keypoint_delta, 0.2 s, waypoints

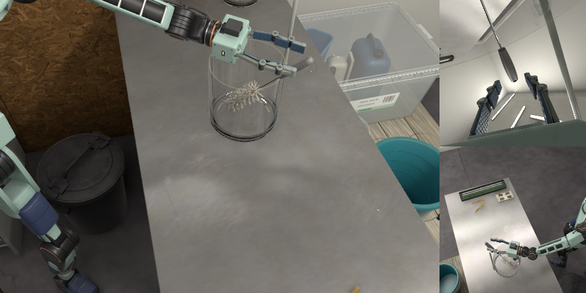R 170 644 783, 93 8 -36, 36 -17 92, 63. Camera 926, 0 78 63, 100 -1 0

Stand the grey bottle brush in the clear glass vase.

R498493500500500501500500501
